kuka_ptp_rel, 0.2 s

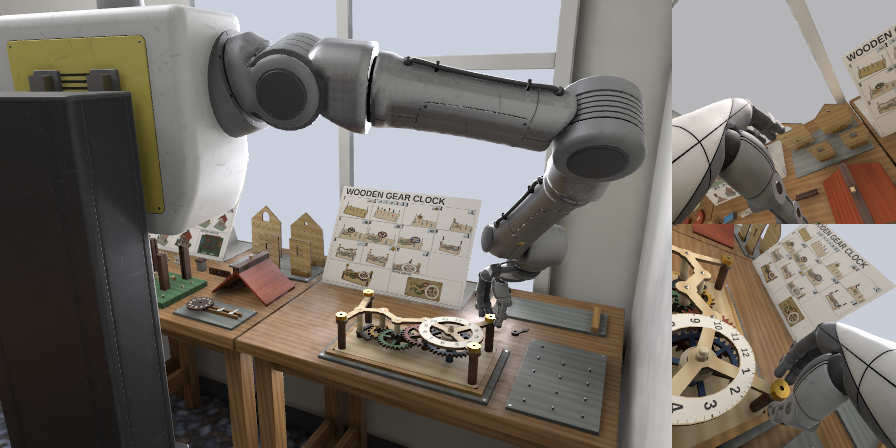R joints 16 83 -60 103 81 -9 -13, 487 -497 94, 5 3 -100, 83 55 5, 30, tips 15 28 134, 26 75 136, 7 74 135, -11 44 69. L joints 80 66 -88 123 47 -65 88, 649 201 370, 0 0 -100, -100 0 0, 104, tips 9 10 133, 25 -112 135, 6 -113 135, -11 -113 131. Torso joints 910. Base. Camera -565 -525 607, 90 32 -29, 33 -94 -2

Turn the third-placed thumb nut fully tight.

R: GRIP(29.8)
R: SET_ring({ring_x 0.0, ring_y -1.2, ring_z 0.8})
